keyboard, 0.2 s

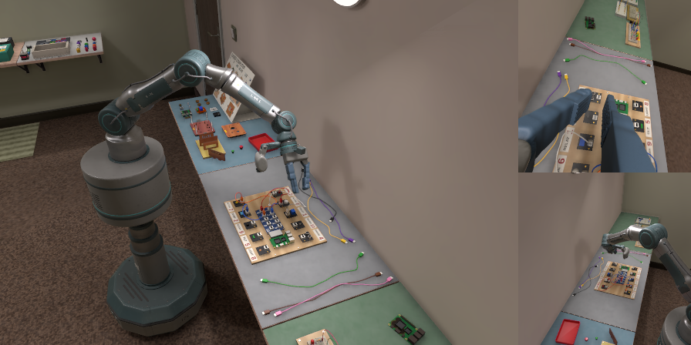R 114 870 1097, 17 75 -64, -96 -1 -27, 22. Base. Camera 1063, -2 58 81, 100 3 0

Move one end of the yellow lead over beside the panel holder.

> d1 f5 s2 k3 q3 j1
